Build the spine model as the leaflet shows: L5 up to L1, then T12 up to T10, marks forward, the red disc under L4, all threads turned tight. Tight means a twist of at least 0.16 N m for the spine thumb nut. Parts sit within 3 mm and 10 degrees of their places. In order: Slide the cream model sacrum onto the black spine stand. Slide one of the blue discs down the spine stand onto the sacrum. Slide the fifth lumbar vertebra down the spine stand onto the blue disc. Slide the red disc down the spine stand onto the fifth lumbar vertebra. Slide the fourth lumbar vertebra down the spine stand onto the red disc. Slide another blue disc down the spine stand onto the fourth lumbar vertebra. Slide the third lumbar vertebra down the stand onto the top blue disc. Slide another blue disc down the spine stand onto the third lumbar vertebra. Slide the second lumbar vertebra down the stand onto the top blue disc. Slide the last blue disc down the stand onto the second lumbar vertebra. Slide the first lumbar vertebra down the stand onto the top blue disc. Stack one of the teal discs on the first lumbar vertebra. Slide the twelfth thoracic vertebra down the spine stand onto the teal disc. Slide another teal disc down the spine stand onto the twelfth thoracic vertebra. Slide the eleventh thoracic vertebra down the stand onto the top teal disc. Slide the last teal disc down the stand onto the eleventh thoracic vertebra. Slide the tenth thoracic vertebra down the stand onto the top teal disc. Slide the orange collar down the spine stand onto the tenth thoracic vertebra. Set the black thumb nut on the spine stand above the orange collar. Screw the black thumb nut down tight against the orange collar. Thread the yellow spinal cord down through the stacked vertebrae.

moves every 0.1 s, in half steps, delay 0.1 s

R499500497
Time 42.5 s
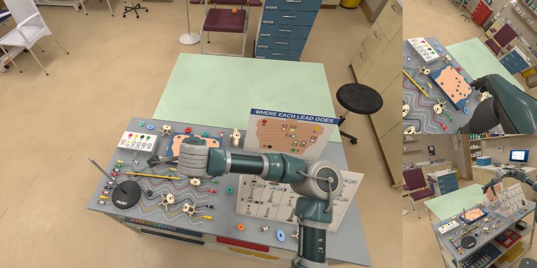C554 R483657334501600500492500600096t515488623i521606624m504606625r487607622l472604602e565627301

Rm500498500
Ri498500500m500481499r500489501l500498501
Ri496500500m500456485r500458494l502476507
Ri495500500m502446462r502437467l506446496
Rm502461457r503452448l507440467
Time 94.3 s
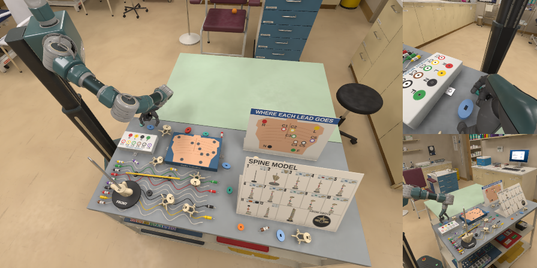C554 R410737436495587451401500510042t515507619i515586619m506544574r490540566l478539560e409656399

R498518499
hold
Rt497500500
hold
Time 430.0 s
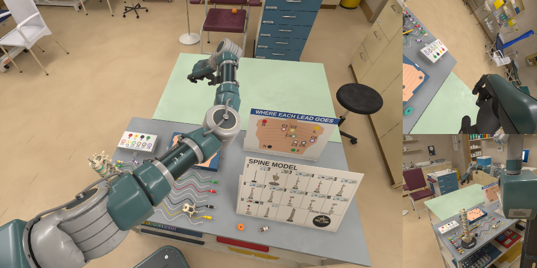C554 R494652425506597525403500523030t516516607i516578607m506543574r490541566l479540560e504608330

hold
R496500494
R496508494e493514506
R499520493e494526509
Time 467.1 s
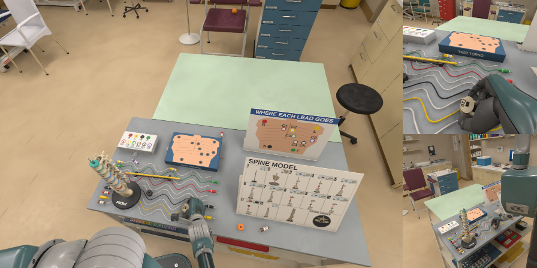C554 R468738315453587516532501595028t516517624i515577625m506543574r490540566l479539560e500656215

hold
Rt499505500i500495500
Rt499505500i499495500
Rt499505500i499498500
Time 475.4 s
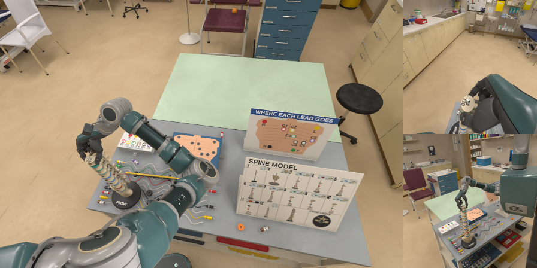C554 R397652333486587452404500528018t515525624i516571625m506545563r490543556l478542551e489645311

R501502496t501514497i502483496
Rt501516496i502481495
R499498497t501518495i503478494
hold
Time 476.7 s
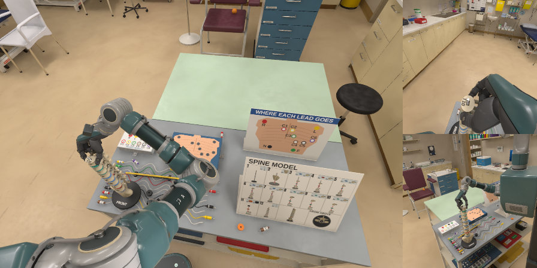C554 R397653333486587452404500528017t515526624i515570625m506545563r490543556l478542551e489646311

R499500497i501501500
Rt500499500i500501500
Rt500498500i500501500
Rt500497500i500502500
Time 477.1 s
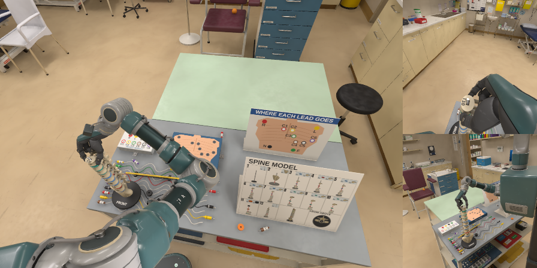C554 R397653333486587452404500528020t516524624i516573625m506545563r490543556l478542551e489646311

Rt500494500i500504500m500499505r500499502l500499501
Rm500499506r500498506l501498505
Ri500501500m500500506r500499504l500499504
Rm500500506r500499502l501498504
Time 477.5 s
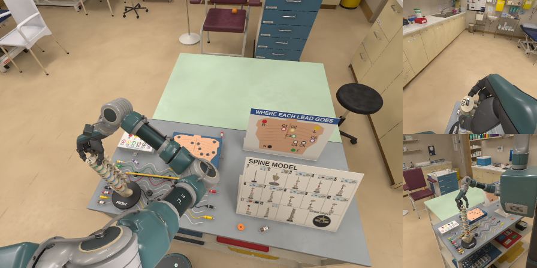C554 R397653333487587452404500528026t516519624i515577625m506544567r490542558l478540553e489646311

Rm500500505r500500502l501498503
Rt499499500l501499503
R499494497r500500502
R499488497m500500501r500500502
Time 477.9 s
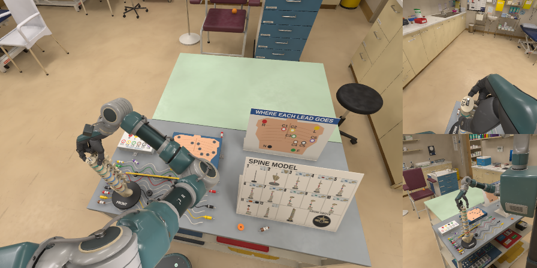C554 R397653333487587452404500528027t515518624i515576625m506544573r490541562l479538558e489646311

R500478500l500500501
R501468507r500500502
R506460522
R511458537
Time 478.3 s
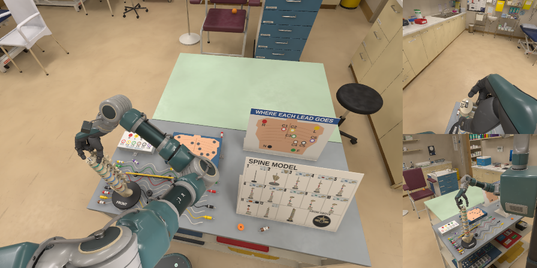C554 R397649334487587452404500528028t515517624i515576625m506544574r490541564l479539559e488644313

R514462546r500499501
R514470551
R511480543500498500500
R508486529
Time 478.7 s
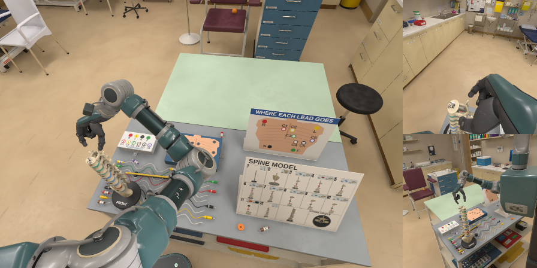C554 R400641343487587452404501528028t515517624i515576625m506544574r490540566l479539559e487639318

R503492514
R501496503
R499498497
hold
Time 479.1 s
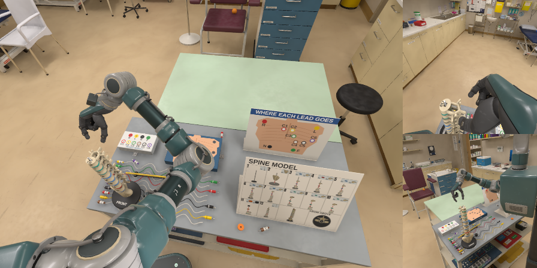C554 R401639348487587452404500527028t515517624i515576625m506544574r490540566l479539559e485637319

hold
Rt500499501i499502501
Rt500492501i499510501
Rt500482501i499520500
Rt500476499i500522498
Rt501479498i501518497
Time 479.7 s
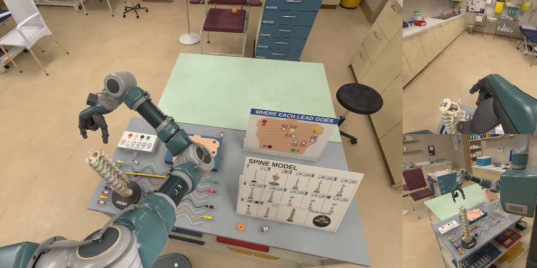C554 R401639348487587452404500527049t515504626i514593626m506544574r490540566l479539559e485637319

hold
Rt500496499
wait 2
R499500497i500496501
R508500497499504502500t500506502i500489502
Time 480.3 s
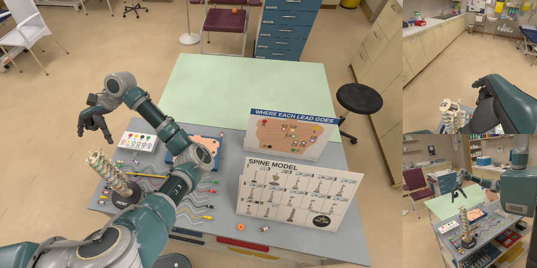C554 R401639348487587452404500527072t515488623i515606624m506544574r490540566l479539559e485637319

R521502496501508503500t500511502i500484500
R542504493500512504500t500511501i500486495
R557508493501516507500t500510499i500488488
R577510492501522509500t500508495i501489484
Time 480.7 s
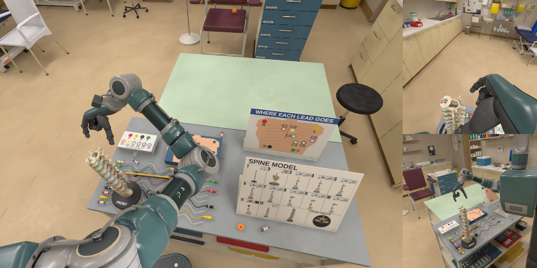C554 R405640347483586453405499532053t515498625i515588623m506544574r490540566l479539559e490638316

R594512491503528510500t500509490i501490489
R613514487504534510500t501512484i500497495
R622518487504536510500t501511487i500498499
R625522484503536508500t500505498i501497499
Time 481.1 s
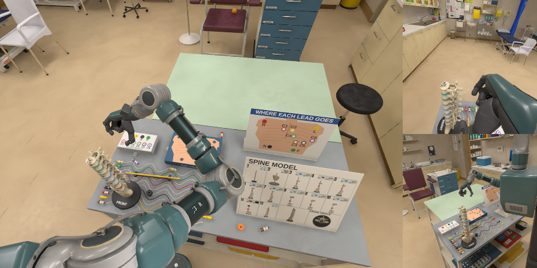C554 R424642347468585459413491549033t516512614i516575608m506544574r490540566l479539559e509639301

R621526484502534505500t499501504i501493498m500500498r500500499l500501499e596452375
R610532484502530501500t500501498i500499500m499500500r499500500l500501501e582436387
R599536484501528498500t500501495m500500501l500500501e561440402
R595544478498526495500m500500501r500500501e535472406
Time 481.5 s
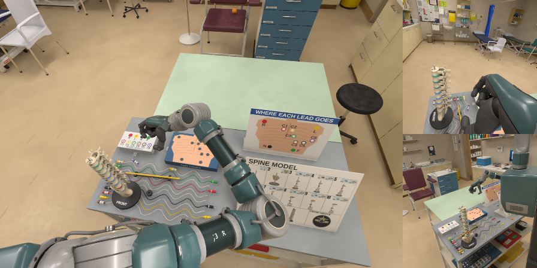C554 R448647344455584470428486568025t516517611i517571607m506544573r490540565l479539559e529630276

R596556472494524493500t500501498e512506406
R597568462492524493500t501502499
R592576453491522494500
R587580444493522495500
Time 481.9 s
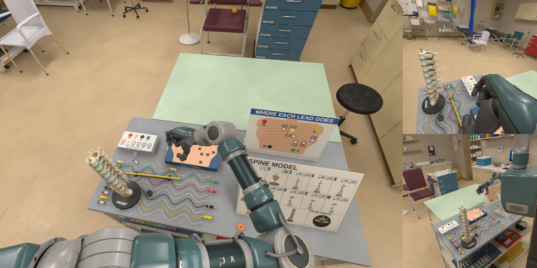C554 R467658340453585477441490580024t516519606i516573608m506544574r490540566l479539560e533629257

R581582438494522498500
R577584432497526501500
R574586428499530504500
R573586426500536504500e443530395
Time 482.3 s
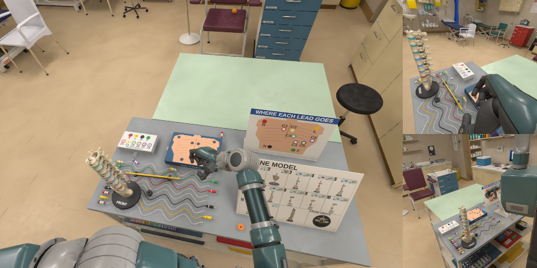C554 R485674329450585482455492589024t517520606i516573608m506544574r490540566l479539560e527638236

R570586427499540502500
R569588431498548499500
R567590434497554497500
R567592434495558496500
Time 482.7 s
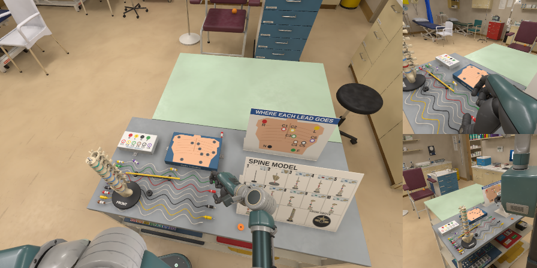C554 R500691316445584498482491598024t517520606i516573608m506544574r490540566l479539560e514643215

R567590436493562497500
R566592438493562497500
R565592440493562497500
R561586445493560497500
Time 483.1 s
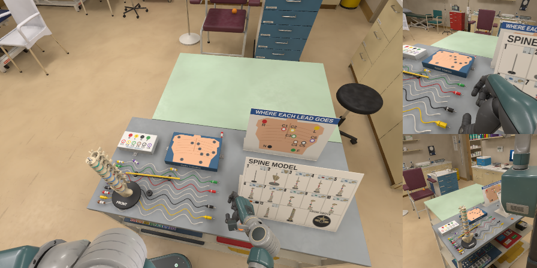C554 R514709304450585517525495597024t517520606i516573608m506544574r490540566l479539560e499647202

R554576451494554500500
R544564460496546500500
R536554469496538499500
R526540478496528499500
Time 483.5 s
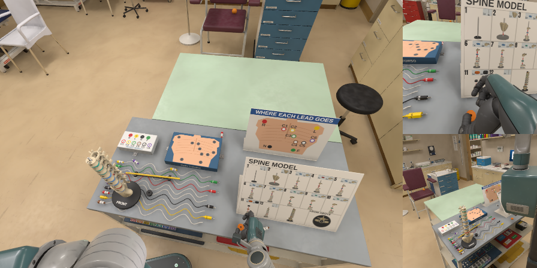C554 R527725294459586531559499581024t517520606i516573608m506544574r490540566l479539560e487652199

R517528485496520499500
R510514491498512499500
hold
hold
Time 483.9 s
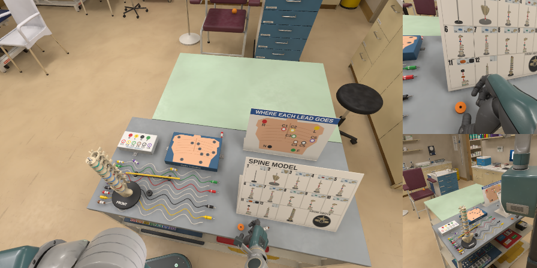C554 R531732291465587535571500571024t517520606i516573608m506544574r490540566l479539560e484654199

hold
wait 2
R499500504
R500500506
hold
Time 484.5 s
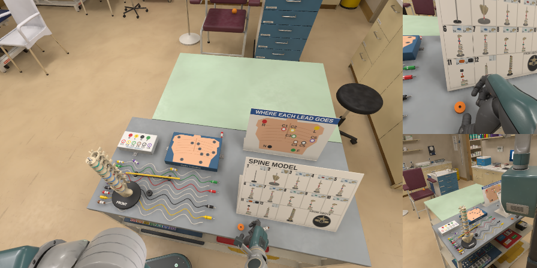C554 R532732291465587536571500570024t517520606i516573608m506544574r490540566l479539560e484654199

hold
hold
R493506506
R488514513
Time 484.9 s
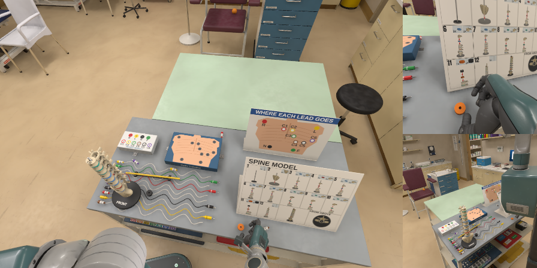C554 R532732291465587536571500570024t517520606i516573608m506544574r490540566l479539560e484655200

R483528521e505512519
R482538523e515510521
R483540521e520508521
R488538513
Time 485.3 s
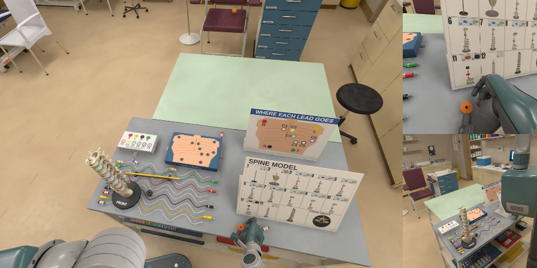C554 R529739296465587536571500570024t517520606i516573608m506544574r490540566l479539560e486657204

R491528505
R494518504
hold
hold
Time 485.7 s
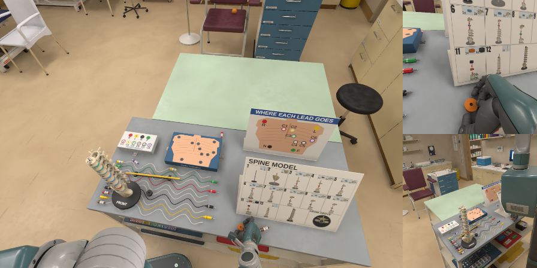C554 R528743296465587536571500570023t517520606i517573607m506544574r490540566l479539560e486659206

R497504501t499501501i500498501
Rt500504501i501496501
Ri501495500
Rt499505500i500495500
Rt499504500i500495500
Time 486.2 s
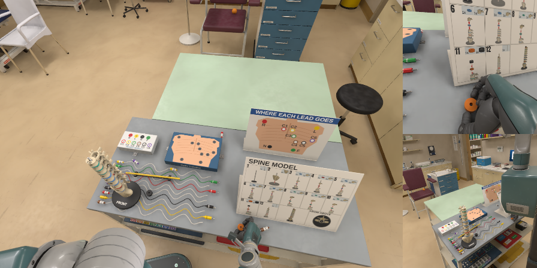C554 R528743296465587536571500570019t518522606i518569607m506544574r490540566l479539560e486659206

Ri500495500
Rt499503500i500495500
R496504500t499503500i500496500
Rt499500500i500499500
Rt499503499i500497499m500500498r500500498l500500498
Rt499506498i501494497m500500497r500500497l501500497
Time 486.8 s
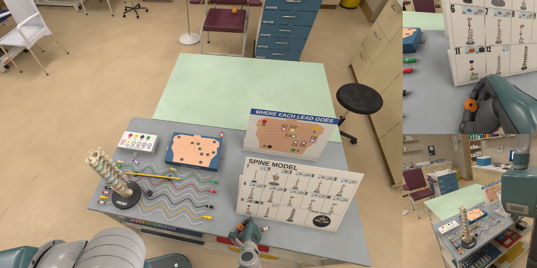C554 R528743296465587536571500570013t518526606i518564608m506544574r490540566l479539560e486659206

Ri501493497m500500497r500500497
Rt500507498i502492497m500500497r500500497l501501497
R497498501m500500497r500500497
R497488501i501491497m500500497r500500497l500500498
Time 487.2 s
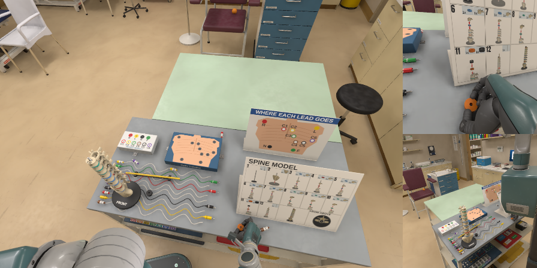C554 R528743296465587536571500570012t518527606i518564607m506544570r490540563l479539556e486659206

R496474505500498500500t499505498i501492497m500500497r500500497l500500498
R493458506500496500500t499502498i500494497m500500497l500500498
R488444513500490500500i501495498m500500497r500501498l500501498
R483432521500482500500m500501498
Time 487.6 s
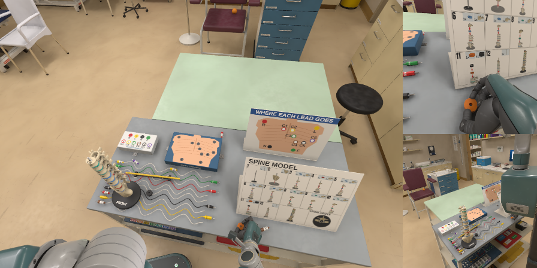C554 R527739297464587535570500571011t518527607i518564608m506544566r490540559l479540553e487656203

R474422537501472498500i501494498l500501499
R466414547503462499500t499503498i501493497m500501499r499501499l500501499
R455408559503452499500t499504498
R447406567503444499500t499505498i501492496m500500499r500501499
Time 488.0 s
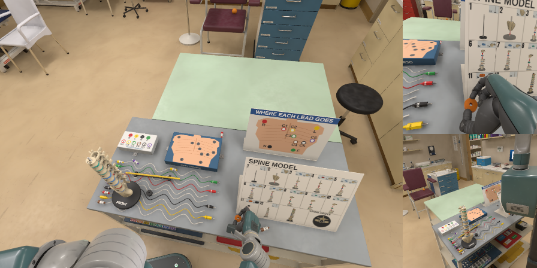C554 R523724302459587529556499583012t518528606i518564608m506545564r490541558l478541552e494650201

R440406575503440499500i502491496r500501499
R435406575504436500500t500506497m500500499
R430406573504438501500r500501499
R424408566502442501500
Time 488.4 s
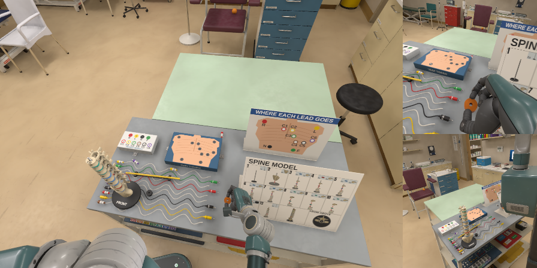C554 R511705315452587511518497598012t518528607i518564608m506545563r490542557l478541551e510644209

R416412554501446503500
R409416543501450503500
R402418534501456503500
R395420525499460502500e544472572
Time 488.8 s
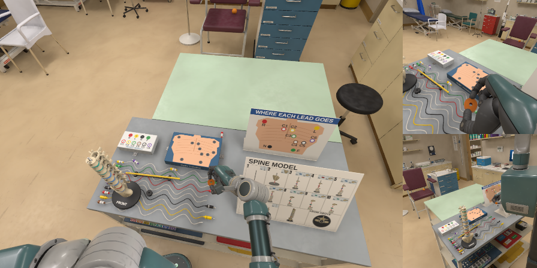C554 R494687325450587493479496598012t518528607i518564608m506545563r490543556l478541551e522639224

R390422516497462503500e541468575
R387424513499464502500e536468581
R385424512501462503500
R388424511502462501500
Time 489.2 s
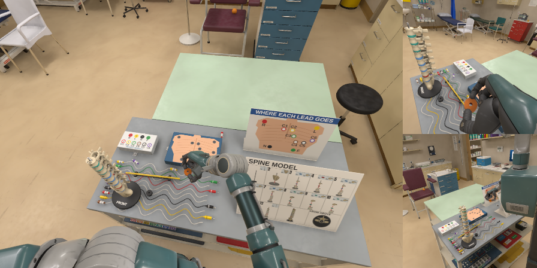C554 R473671328454586479453497588012t518528607i518564608m506545563r490543556l478541551e531633239

R406434509502466501500
R423446508502470501500
R433452505502474501500e515432586
R439456506502476501500e510438577
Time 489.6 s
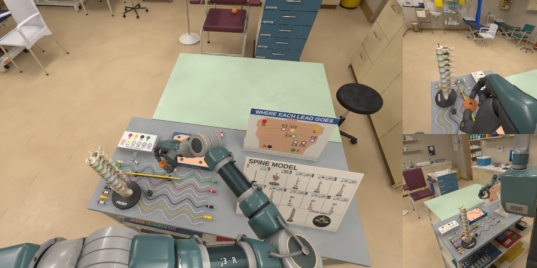C554 R454658329461586468433497574012t518528607i518564608m506545563r490543556l478541551e536623260

R446462506502480501500e492490562
R448466507503480503500e473550552
R447468504503480503500t500505497l500501499e458578550
R447470504502480501500t500502498i500494497e450580555
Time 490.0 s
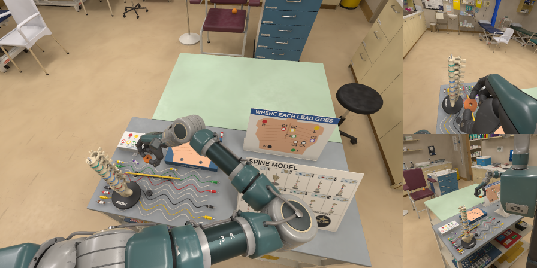C554 R444650330466587464422496563012t518528607i518564608m506545563r490543556l478541551e535619274

R429468506502478501500t500501499i500495498m500500501l500500501e426584578
R402464512500470500500r500500501e405574608
R381468517500466500500m500500502e388552623
R373478520499468497500l501499501e382530616
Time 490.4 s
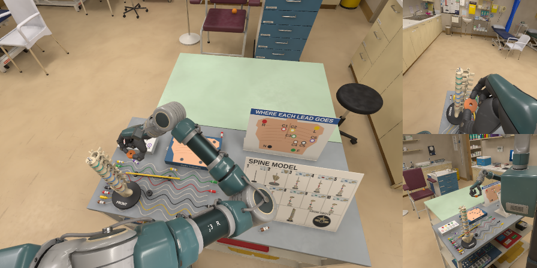C554 R430644332472587459413495549012t519527607i518564608m506545563r490543556l478542552e519636290

R379492518499476497500
R387500517499482497500t499503498i501494497
R406508514499486497500t499504498i501493497m500500499l500501499
R423508514497488497500r500500499
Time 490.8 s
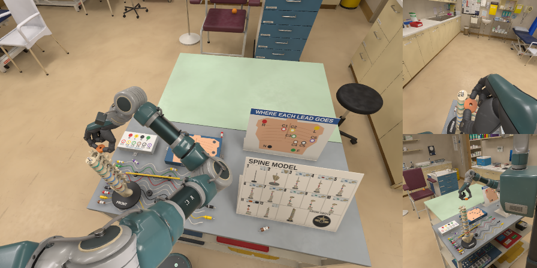C554 R406642336483587454405498531012t518527607i518564608m506545565r490543557l479541552e496641311

R442508509499492497500t500505497i502492496m500500498
R459504505500496500500
R478502502500498500500r499501499
Rt499502499i500495498
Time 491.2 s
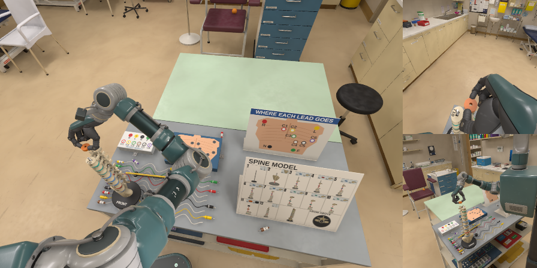C554 R394643338488586451403500525012t519528607i518564608m506545563r490542557l478542551e483641318

R497500497t499501499m500500501r499500500
Rr500499501l501499501
Rm500500502
hold
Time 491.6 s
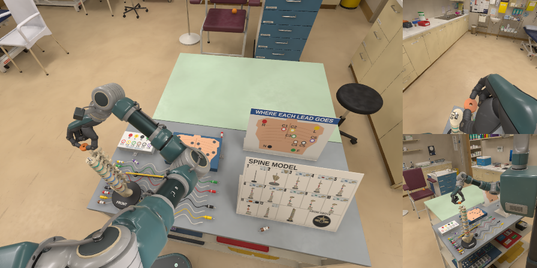C554 R393644339488586451403500524012t518527607i518564608m506545564r490542557l478541552e482641318

hold
R498500495
hold
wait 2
R503500488
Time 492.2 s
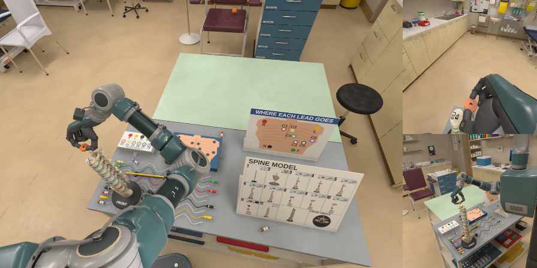C554 R393644338488586451403500524012t518527607i518564608m506545565r490542557l479541552e482641318

R506502479
R511506468
R512508464
R507508471
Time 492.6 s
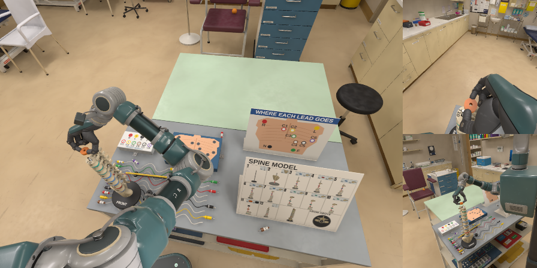C554 R395645334488586451403500524012t518527607i518564608m506545565r490542557l479541552e485642316

R503506482
hold
hold
hold
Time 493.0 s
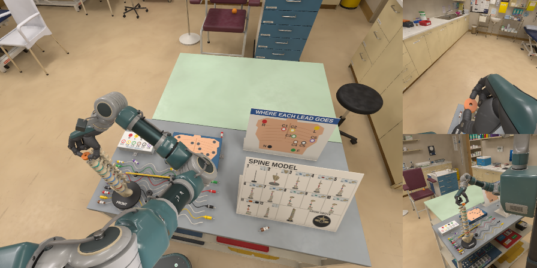C554 R396646331488586451403500524012t518527607i518564608m506545565r490542557l479541552e487643314

R499500497502500501500
hold
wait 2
R497502497
R496506499
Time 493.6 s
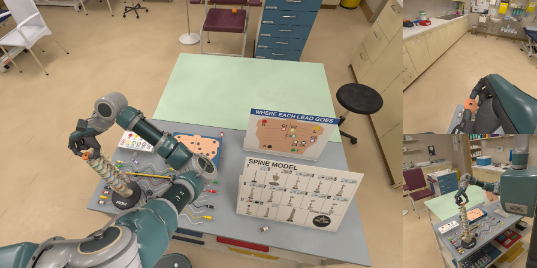C554 R396646331487587452403499524012t518527607i518564608m506545565r490542557l479541552e487643314

R497508497
R497508497
R499508497
R499508497
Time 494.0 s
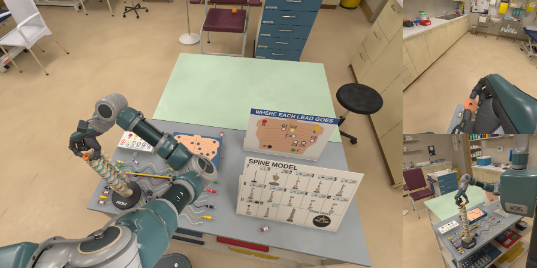C554 R395647331487587452403499524012t518527607i518564608m506545565r490542557l479541552e487644313

R499508497
R497508497
R499500497t499502499r500500501
hold
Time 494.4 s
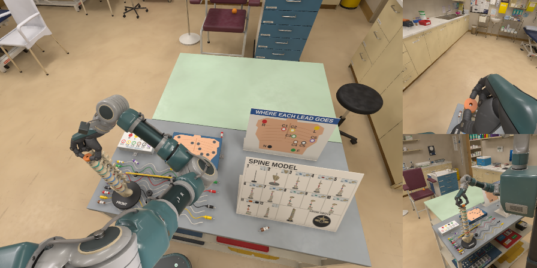C554 R396649331487587452403499524012t518527607i518564608m506545565r490542557l479541552e488644313

R499494497
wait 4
R497500497
hold
R497502497
hold
